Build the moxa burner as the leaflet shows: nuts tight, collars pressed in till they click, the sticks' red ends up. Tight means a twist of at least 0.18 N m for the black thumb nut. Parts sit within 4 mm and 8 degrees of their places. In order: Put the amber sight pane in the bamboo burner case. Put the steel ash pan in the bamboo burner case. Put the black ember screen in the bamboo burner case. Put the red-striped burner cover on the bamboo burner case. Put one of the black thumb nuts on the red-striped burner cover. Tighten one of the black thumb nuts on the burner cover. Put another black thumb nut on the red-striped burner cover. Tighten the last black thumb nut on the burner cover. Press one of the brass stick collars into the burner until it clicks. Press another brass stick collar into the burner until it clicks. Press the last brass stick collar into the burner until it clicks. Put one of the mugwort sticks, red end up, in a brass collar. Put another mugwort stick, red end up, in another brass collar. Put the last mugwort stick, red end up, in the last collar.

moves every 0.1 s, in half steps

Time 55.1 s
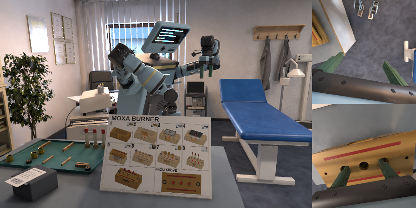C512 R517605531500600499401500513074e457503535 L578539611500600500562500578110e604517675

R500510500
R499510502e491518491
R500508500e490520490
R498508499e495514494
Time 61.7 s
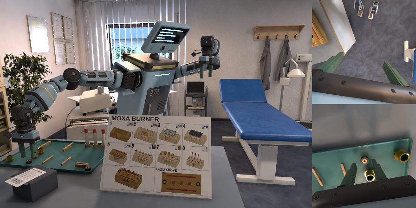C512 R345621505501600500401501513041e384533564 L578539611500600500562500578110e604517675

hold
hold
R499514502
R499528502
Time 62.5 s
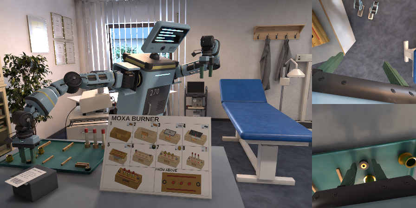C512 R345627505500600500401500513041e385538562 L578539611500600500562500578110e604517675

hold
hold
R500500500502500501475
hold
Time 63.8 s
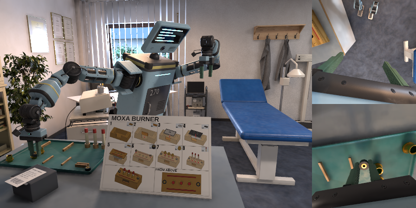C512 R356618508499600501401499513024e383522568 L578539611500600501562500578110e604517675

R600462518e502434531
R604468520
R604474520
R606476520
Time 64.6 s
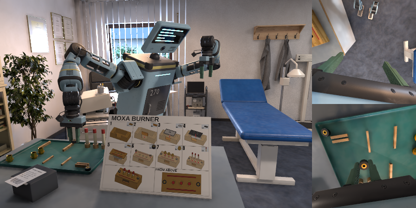C512 R401605517499600501401499513024e390499573 L578539611500600501562499578110e604517675

R606486520
R606488520
R608488521e522488479
R608490521
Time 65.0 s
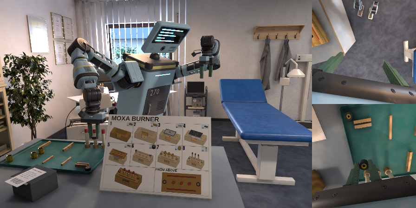C512 R425602522499600500401499513024e396493569 L578539611500600501562500578110e604517675

R606490520
R605492522
R608494521
R608494521500500497500
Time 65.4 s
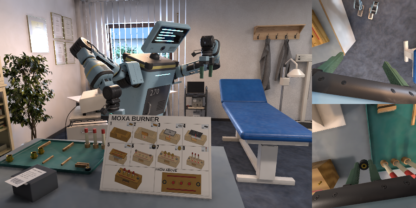C512 R448600527499600500401499513024e403494561 L578539611500600501562500578110e604517675

R606494520
R606496520
R605498522
R593500518e524566443
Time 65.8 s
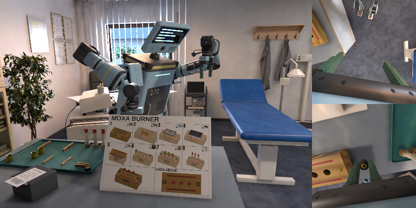C512 R471599532499600500401499513024e410501549 L578539611500600500562500578110e604517675

R578500514e521566451
R568500512e535544459
R561502512
R556502511
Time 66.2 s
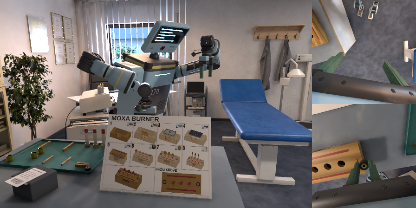C512 R486599535499600500401499513024e418511540 L578539611500600500562499578110e604517676

R537502507
R515500503
hold
hold
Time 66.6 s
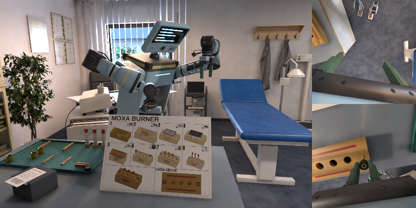C512 R491599536500600500401500513024e423509538 L578539611500600501562500578110e604517676

hold
R500502497
R499504492
R497506490
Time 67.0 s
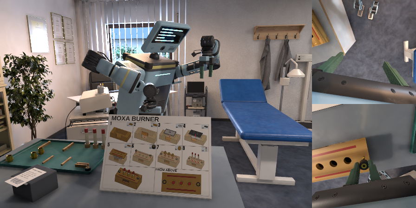C512 R491600536500600500401500513024e423509538 L578539611500600500562500578110e604517676

R497508493
R498510496
R500510497
R500510497
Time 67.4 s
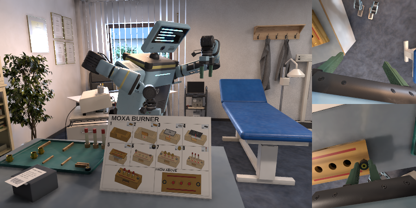C512 R491602534500600500401500513024e423510538 L578539611500600500562500578110e604517676

R498510499
R500510500
R500512500
R500510500
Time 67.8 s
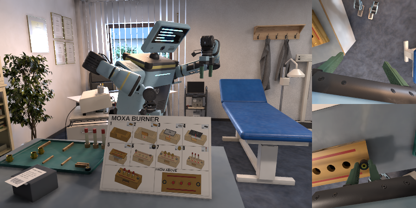C512 R491604534500600500401500513024e424511537 L578539611500600500562500578110e604517676

R500510500
R500508500
R500506500
R500504500
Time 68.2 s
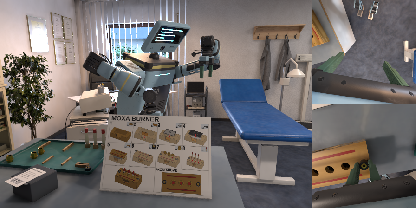C512 R491606534500600500401500513024e425512537 L578539611500600500562500578110e604517676

R500506500
R500508500
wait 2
R500508500500540500500
R500508500500582500500
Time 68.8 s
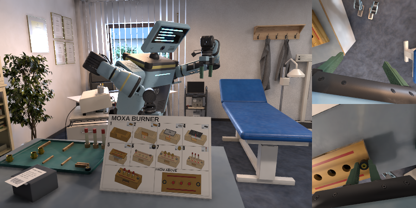C512 R491606534500600500406500533024e425511537 L578539611500600500562500578110e604517676

R500506500500596500500
R500506500500598500500
R500506500500598500500
R500506500500586500510
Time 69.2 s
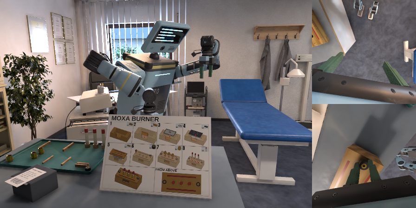C512 R491606534501600500451500587024e426510537 L578539611500600500562500578110e604517676

R500506500500514500509
R500504500500438500500
R500498500500402500500
R500498500500396500500
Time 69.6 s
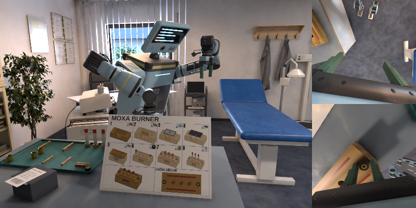C512 R491607534500600500418500558033e425511537 L578539611500600500562500578110e604517676

R500500500500396500500
R500500500500396500500
R500500500500396500500
R500500500500396500500
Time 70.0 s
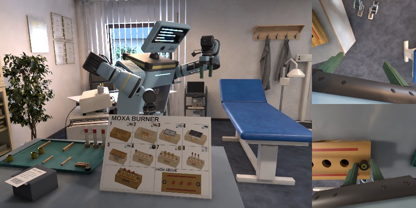C512 R491607534500600500402500483033e425512537 L578539611500600500562500578110e604517676

R500498500500396500500
R500498500500396500500
R500500500500396500500
R500500500500396500500e496510499
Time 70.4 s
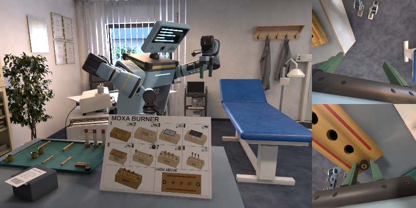C512 R491606534500600500443500418033e424513536 L578539611500600500562500578110e604517676

R500500500502394501500
R500500500502396501500
R500498500501396498500
R500500500501396498500
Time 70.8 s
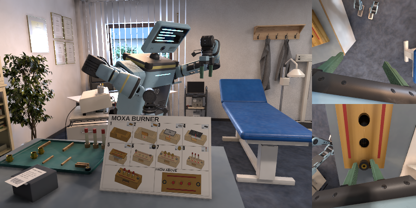C512 R491606534500600500519500402033e423515536 L578539611500600500562500578110e604517675

R500500500500396500500
R500500500500396500500
R500500500500396500500
R500500500500396500500
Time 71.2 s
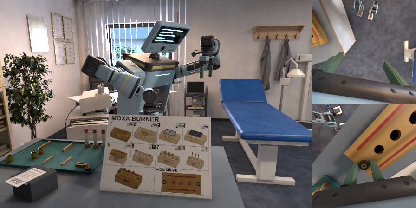C512 R491606534500600500583500444033e422516536 L578539611500600500562500578110e604517675

R500500500500396500500
R500500500502396501500
R500500500502396501500
R500502500500396500500
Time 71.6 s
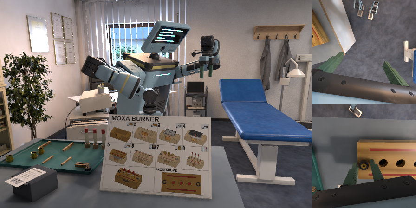C512 R491606534500600500598500520033e422516536 L578539611500600500562500578110e604517675

R500502500501396498500
R500500500500410500485
R500498500500484500500
R500500500500562500500e500502500
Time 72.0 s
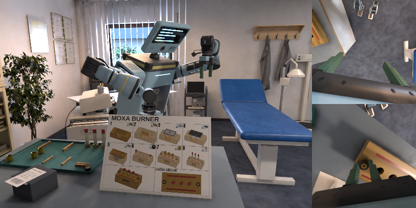C512 R491606534500600500586500551025e422517536 L578539611500600500562500578110e604517675

R500500500500598500500
R500500500500604500500
R500500500500604500491
R500500500500604500500
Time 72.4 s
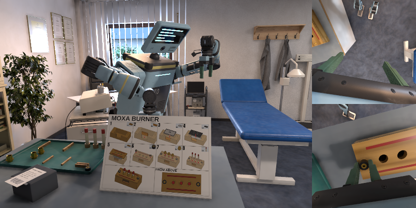C512 R491606534500600500597500476025e422516536 L578539611500600500562500578110e604517675

R500500500500604500500
R500500500500604500500
R500500500500606500500
R500500500500606500500
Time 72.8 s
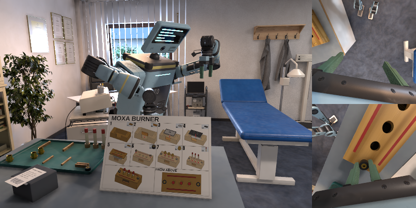C512 R491606534500600500550500414025e422515536 L578539611500600500562500578110e604517675

R500500500499604502500
R500500500499604502500
R500500500500604500500e500500500
R500500500500604500500
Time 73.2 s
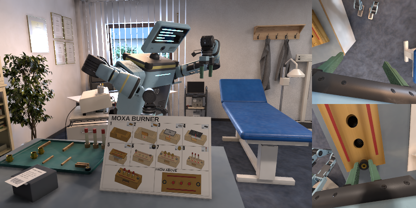C512 R491606534500600500474500403025e423515536 L578539611500600500562500578110e604517675

R500500500500604500500
R500500500499604502500
R500500500499604502500
R500500500500606500500
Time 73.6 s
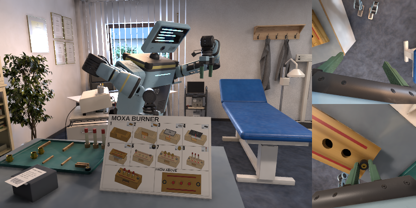C512 R491606534500600500413500451025e424513537 L578539611500600500562500578110e604517675

R500500500500604500500
R500500500499604502500
R500500500499604502500
R500500500500604500500
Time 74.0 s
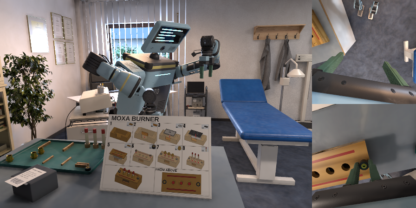C512 R491606534500600500404500527025e425512537 L578539611500600500562500578110e604517675

R500500500499604502500
R500500500499606502500
R500500500500606500500
R500500500500596500500
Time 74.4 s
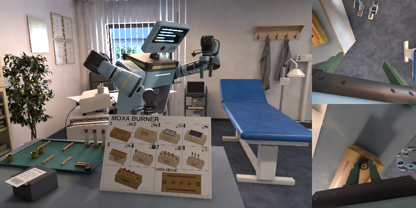C512 R491606534500600500451500587025e426510537 L578539611500600500562500578110e604517676

R500500500500560500500
hold
R500500500500504500500
hold
hold
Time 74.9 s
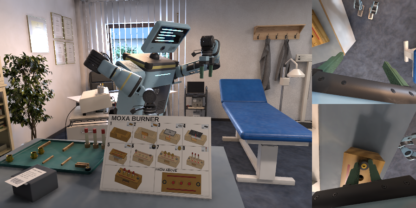C512 R491606534500600500468500595025e426509537 L578539611500600500562500578110e604517675

R500500500500456500510
R500500500500412500508
R500500500500396500500
R500500500500396500500
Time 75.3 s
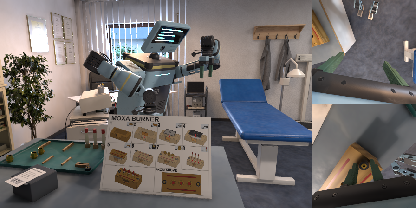C512 R491606534500600500424500566033e425511537 L578539611500600500562500578110e604517675

R500500500500396500500
R500500500500396500500
R500500500500396500500
R500500500500394500500
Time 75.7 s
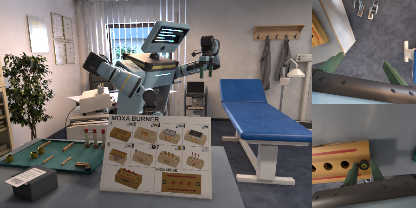C512 R491606534500600500400500492033e425512537 L578539611500600500562500578110e604517675

R500500500500396500500
R500500500500396500500
R500500500500396500500
R500500500502396501500
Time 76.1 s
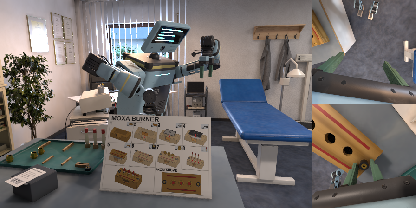C512 R491606534500600499435500424033e424513536 L578539611500600500562500578110e604517675

R500500500502396501500
R500500500501396498500
R500500500501396498500
R500500500500396500500e494514498
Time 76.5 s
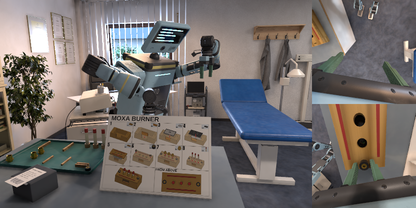C512 R491606534500600500509500400033e423515536 L578539611500600500562500578110e604517675

R500500500500396500500
R500500500500396500500
R500500500500394500500
R500500500500396500500
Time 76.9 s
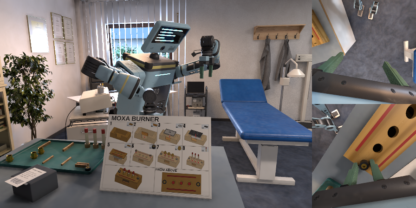C512 R491606534500600500577500436033e422516536 L578539611500600500562500578110e604517676

R500500500500396500500
R500500500502396501500
R500500500502396501500
R501500498500396500500
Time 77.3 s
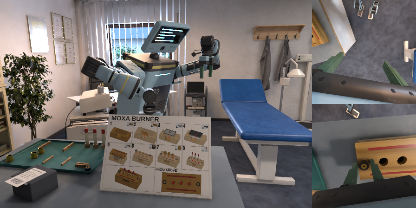C512 R491606534500600500599500510033e422517536 L578539611500600500562500578110e604517676

R500498500501396498500
R500498500500410500485
R500500500500484500500
R500502500500562500500
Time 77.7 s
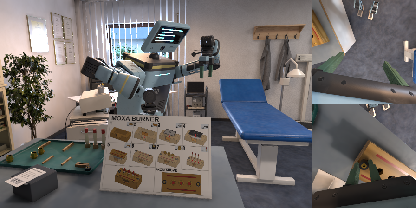C512 R491606534500600500582500557024e422517536 L578539611500600500562500578110e604517676

R500502500500598500500
R500502500500604500500
R500502500500604500492
R500502500500606500500
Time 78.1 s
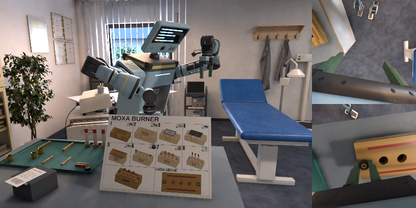C512 R491606534500600500599500485024e422516536 L578539611500600500562500578110e604517676

R500502500500606500500
R500500500500604500500
R500500500500604500500e500502500
R500502500499604502500
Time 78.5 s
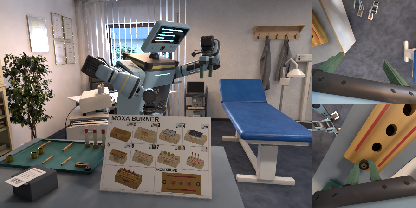C512 R491606534500600500559500419024e422516536 L578539611500600500562500578110e604517676

R500500500499604502500
R500500500500606500500
R500500500500604500500
R500500500499604502500
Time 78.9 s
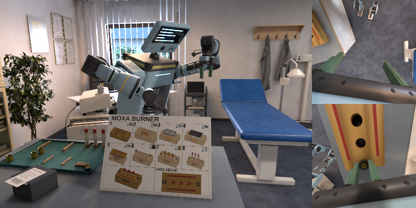C512 R491606534500600500484500401024e423515536 L578539611500600500562500578110e604517676

R500500500499604502500
R500500500499604502500
R500500500499604502500
R500500500499604502500
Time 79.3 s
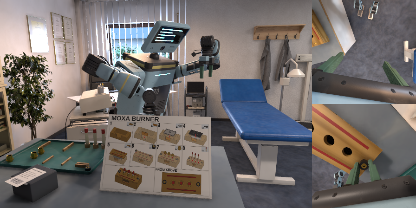C512 R491606534500600500418501442024e423514537 L578539611500600500562500578110e604517676

R500500500499604502500
R500500500499606502500
R500500500499604502500
R500500500499604502500
